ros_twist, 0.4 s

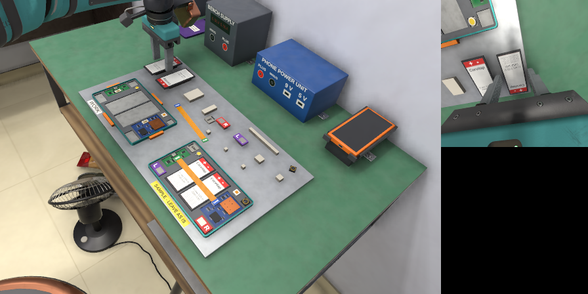R 585 570 34, 0 0 -100, -29 96 0, 54. Camera 409 -185 561, 30 59 -75, 93 -37 8

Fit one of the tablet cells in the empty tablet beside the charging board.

twist: {linear: {x: 0.000, y: -0.001, z: -0.003}, angular: {x: 0.00, y: 0.00, z: 0.00}}
gripper: {position: 0.054}
